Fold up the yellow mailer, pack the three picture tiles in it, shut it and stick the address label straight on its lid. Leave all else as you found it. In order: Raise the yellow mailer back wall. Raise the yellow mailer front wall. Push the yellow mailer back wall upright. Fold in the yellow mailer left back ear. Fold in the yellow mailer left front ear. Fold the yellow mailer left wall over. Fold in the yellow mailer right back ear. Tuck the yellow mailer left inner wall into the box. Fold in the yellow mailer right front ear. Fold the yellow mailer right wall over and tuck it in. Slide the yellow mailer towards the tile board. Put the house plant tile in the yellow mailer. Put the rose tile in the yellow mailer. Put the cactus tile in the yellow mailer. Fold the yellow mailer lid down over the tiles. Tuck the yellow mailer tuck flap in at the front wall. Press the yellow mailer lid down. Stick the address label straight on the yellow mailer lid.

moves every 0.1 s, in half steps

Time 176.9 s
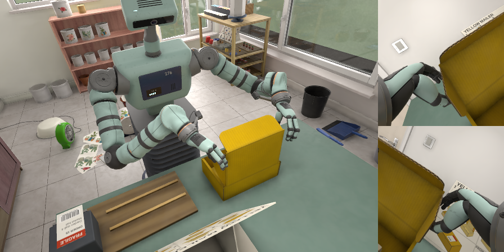C537 R511626369546587485546462420044t512511604i518567605m504567605e420640399 L567626394480587456470538588044t511489605i517432605m503432605e574636498

R509502503526476499500 L488502493516526521500
R508504503526474499500t501500501 L489502494516526521500
R506504502526474499500 L489504494516526521500t502500500
R506504502526476499500t502500500 L489504496516524521500t503500500
R508506503527474497500 L489504496517524519500
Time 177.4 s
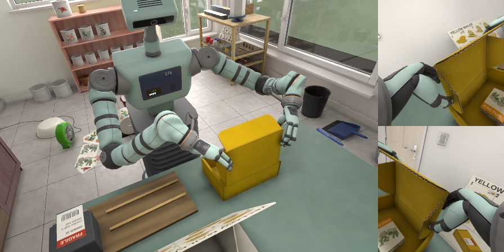C537 R514627371547587515563479425044t511511605i518567605m504567605e419636395 L564628393457587475486520597045t512490604i517432605m503432605e577629492

R507504505527474497500t503500500 L489504496517526519500t503500501
R506504507524474498500 L488504498514526520500e494490457
R506506507522474497500t503500500 L488504498512526519500e492494459
R502502505516484497500 L490502498508516514500t502499500e494494470
Le497498486
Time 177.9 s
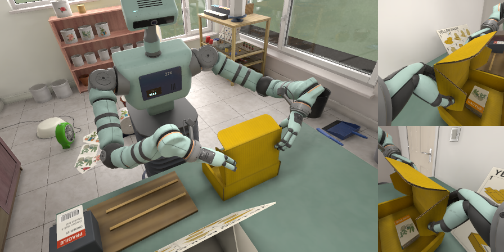C537 R516629372541580544578493438045t513510605i518567605m504567605e420633394 L562629393439579497506507600046t513490605i517432605m503432605e577625483

R499496504 L497496503500500500500t502498500
hold
Rt502501499
R497498503499500497500 L495498502498500499500t502498500
R493502514488500491500 L491502514486500497500
